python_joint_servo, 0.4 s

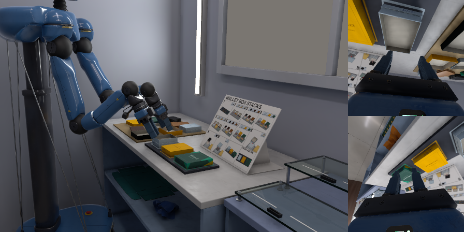R joints 20 8 123 4 -102 -6, 514 -359 129, 47 -10 -88, 21 98 0, 32. L joints -43 34 77 -25 -99 61, 571 -114 100, 42 19 -89, -41 91 0, 69. Torso joints 637. Base. Camera 547 -1752 513, 4 98 -21, 100 -4 1
right.servo_j([0.351, 0.133, 2.145, 0.068, -1.777, -0.105])
right.gripper.move(0.032)
left.servo_j([-0.751, 0.594, 1.339, -0.441, -1.720, 1.066])
left.gripper.move(0.069)
torso.move(0.637)
base.move(0.000, 0.000, 0.000)

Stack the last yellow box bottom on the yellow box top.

left.servo_j([-0.597, 0.468, 1.532, -0.475, -1.677, 0.912])
left.gripper.move(0.024)
